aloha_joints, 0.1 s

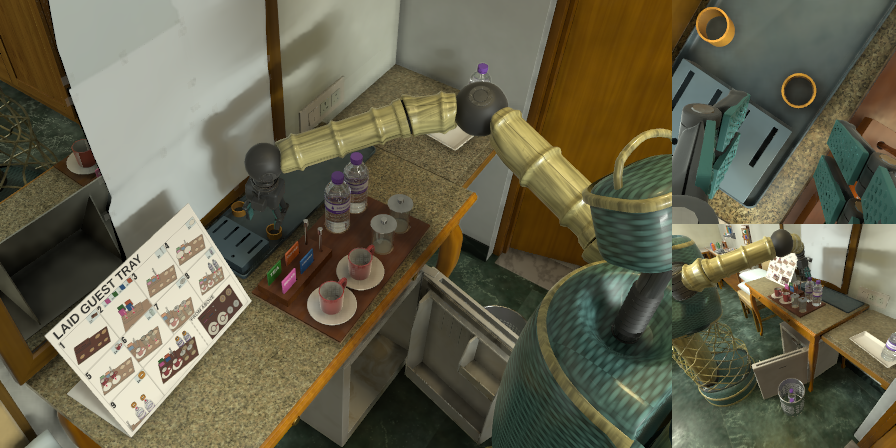R joints 103 11 68 74 93 75 -56, 905 66 888, 22 -12 -97, -87 -48 -14, 62. Torso joints 568. Base. Camera -105 762 2178, 50 -46 -74, -68 -74 0
[1.802, 0.188, 1.185, 1.287, 1.629, 1.306, -0.980, 0.55, 0.568, 0.000, 0.000, 0.000]

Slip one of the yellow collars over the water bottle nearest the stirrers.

[1.765, 0.195, 1.202, 1.221, 1.694, 1.324, -0.932, 0.55, 0.568, 0.000, 0.000, 0.000]
